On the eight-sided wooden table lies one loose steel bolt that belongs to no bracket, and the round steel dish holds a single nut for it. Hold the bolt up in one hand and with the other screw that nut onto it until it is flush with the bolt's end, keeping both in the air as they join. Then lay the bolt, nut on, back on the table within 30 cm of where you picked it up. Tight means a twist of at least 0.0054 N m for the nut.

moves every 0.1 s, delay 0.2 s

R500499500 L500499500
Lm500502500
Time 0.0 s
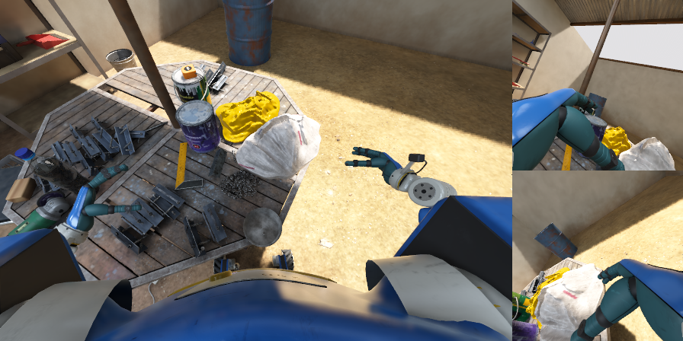C558 R580625339419533548558537573096t515488623i521606624m504606625e598615216 L415612304581527552541538417096t515512623i521394624m504394625e391587181

Li498500500m500519499
Li496500500m500544485
Li495500500m501555462
Lm502541456
Li498500500m502517469
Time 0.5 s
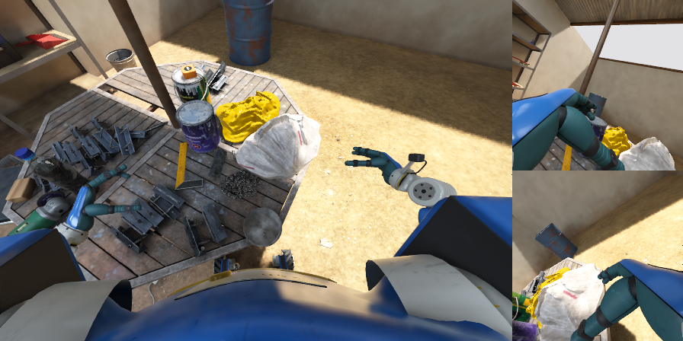C558 R580625339419534548558537573096t515488623i521606624m504606625e598615216 L415612304581527552541538417086t515512623i518395624m504428617e391587182

hold
Lm500501494
Lm500500496
Rm500498500 Lm500500497
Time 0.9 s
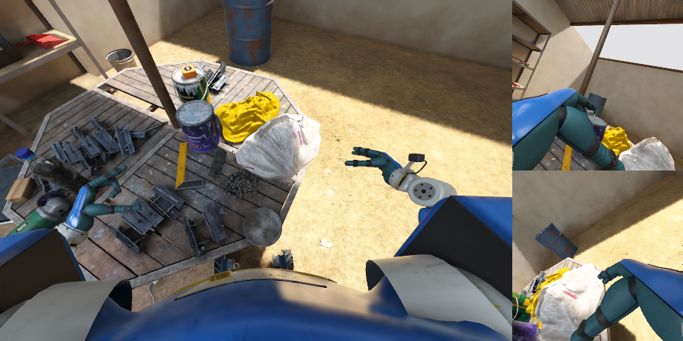C558 R580625339419534548558537573096t515488623i521606624m504606625e598615216 L415612304581527552541538417072t515512623i516395624m506456578e391587182

Ri498500500m500481499
Ri496500500m500456485
Ri495500500m501445462
Rm502459456
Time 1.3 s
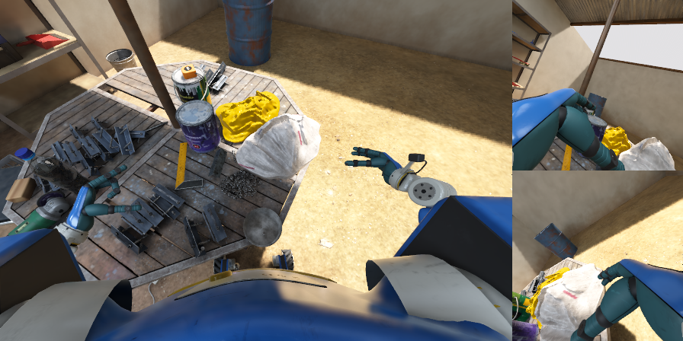C558 R580625339419534547558537573091t515488623i519605624m504583622e598615216 L415612304581527552541538417072t515512623i516395624m506456575e391587182

Ri498500500m502483469
hold
Rm500499494
Rm500500496
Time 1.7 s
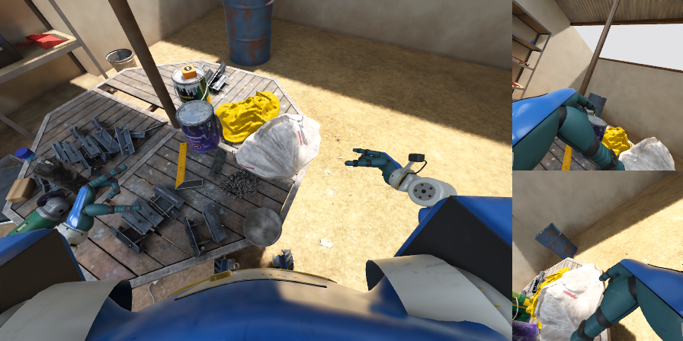C558 R580625339419534548558537573071t515488623i516605624m506544580e598615216 L415612304581527552541538417072t515512623i516395624m506456575e391587182

Rm500500497
R499498501501501501500
R497496504502501501500e501500501
R494493508504502502500e502499503
R491489511506503503500e503499504
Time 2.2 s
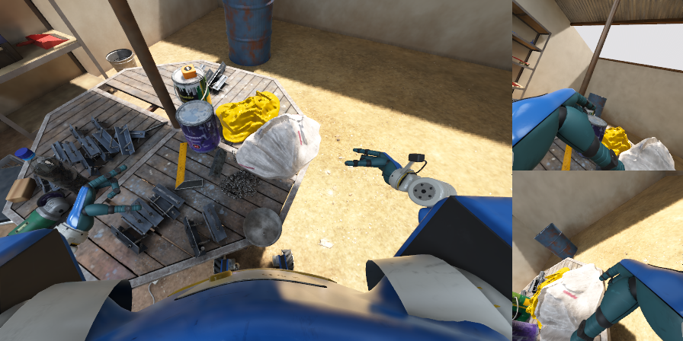C558 R580624339419533548558537573072t515488623i516605624m506544575e597615216 L415612304581527552541538417072t515512623i516395624m506456575e391587182

R487486513508503504500e502500505
R484483515510503505500e503501506
R480479516512504507500e503500507
R476475515514503509500e503500508
